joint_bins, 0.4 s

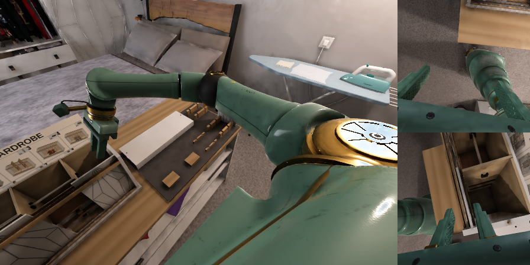R joints 81 23 -78 78 122 -85 -19, 521 -20 1097, -3 49 -87, 100 8 1, 32. L joints 91 84 -84 142 130 -113 95, 280 320 1132, 0 0 -100, 0 -100 0, 110. Torso joints 443. Base. Head -43 46. Camera 94 -54 1482, 51 -47 -72, -68 -73 0

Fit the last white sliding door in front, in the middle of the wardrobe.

122 185 134 170 119 140 150 75 128 129 128 128 128 128 127 255 128 128 128 128 128 128
